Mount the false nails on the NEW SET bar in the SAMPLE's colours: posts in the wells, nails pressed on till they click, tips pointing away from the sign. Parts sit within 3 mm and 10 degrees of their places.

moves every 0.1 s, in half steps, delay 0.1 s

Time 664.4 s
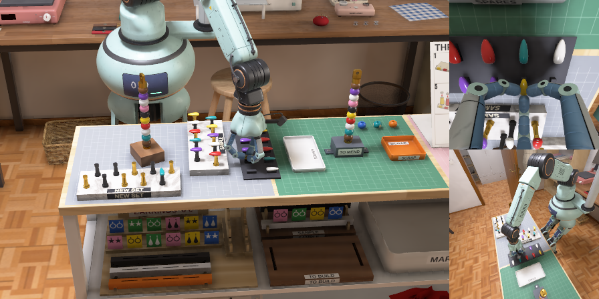C532 R518731608500600500459500409010t500485632i511507632m489506632e479613663

hold
hold
R500480498500496500500
R496458496500488500500t500502498m502499499
R482446492500478500500i498497498m501499499
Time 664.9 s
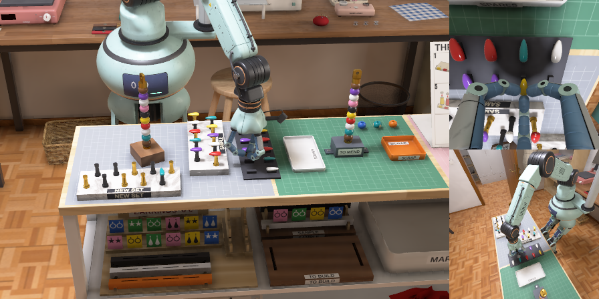C532 R518726608500600500462500407011t500485632i511507632m489506632e478610664

R466442483502470500500
R445450473502460500500m501499500
R427466464500450500500i498497498
R413482458500442500500t500503498
R409494456502438502500i497496498m502499499
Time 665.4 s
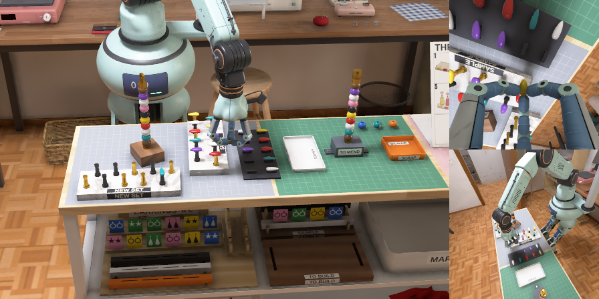C532 R501715600501600500503500400011t500485632i511506632m489506632e467603663

R407498454502434502500
R407500454500432500500
R405500454500430500500
R407500454500432500500
R405502454500436500500
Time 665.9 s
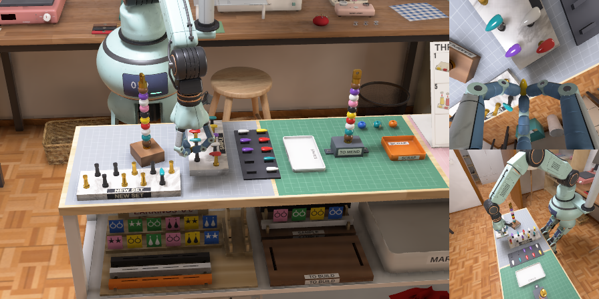C532 R475715587500600500563500422010t500485632i511506632m490506632e455605657

R409502454500442500500
R417504458500448502500
R429508465500458502500
R445512473500470500500
R460516481500482500500
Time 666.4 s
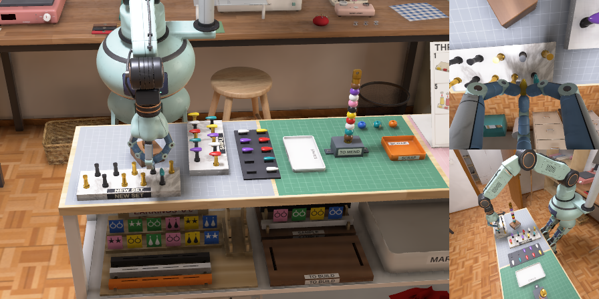C532 R454716577500600501590500456010t500485632i511506632m490506632e444612652

R480520490498490502500i498496498m500499500
R496520498t500502499i498497498m499500500
R500516502500500500500
R500510500
Ri499498499m502500499
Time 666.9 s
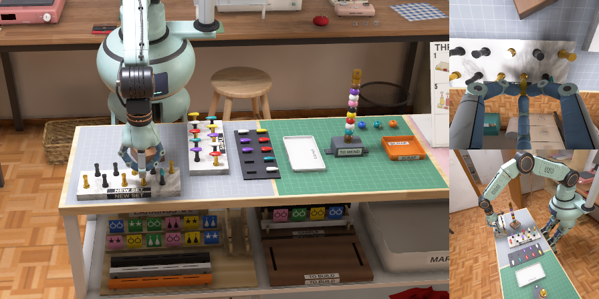C532 R451721575500600500592500460011t500484632i511506632m489506632e443615650

R500502500
hold
Rm500500499
hold
R502504500
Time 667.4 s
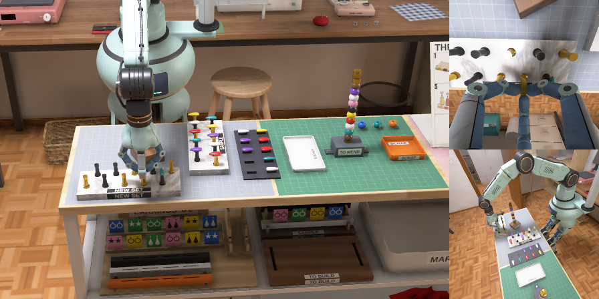C532 R451721575500600500592500460011t500484632i511506632m490506631e443615650

R504510500i498498498m502499499
R502510500i498498499m501499500
R500508500i499498499
hold
hold
